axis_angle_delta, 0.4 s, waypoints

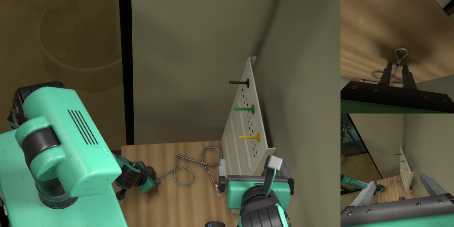R 427 -93 800, 39 70 -60, 90 -42 9, 110. L 371 239 21, 53 8 -84, -15 99 0, 25. Base. Camera 72 -373 1709, 24 44 -87, 92 -39 6

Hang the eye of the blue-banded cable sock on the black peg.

right position: 0.0 0.0 0.0
left position: 0.0 0.1 -0.5; rotation: -0.42 0.84 0.34 0.1
base: 0.0 0.0 0.0
